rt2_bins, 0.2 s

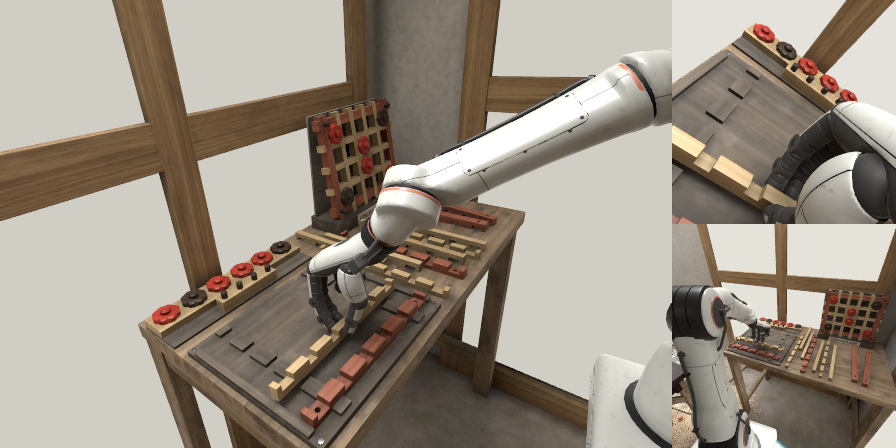R 599 163 51, -5 2 -100, 99 -11 -5, 12, tips 21 49 176, 34 82 178, 8 83 178, -14 61 79, -31 59 72. Base. Camera 286 625 524, 50 -75 -44, -84 -53 -6

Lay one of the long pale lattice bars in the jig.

0 128 128 127 128 128 128 254 128 128 128 128 128 128 128 128 128 128 128 128 128 128 128 128 128 128
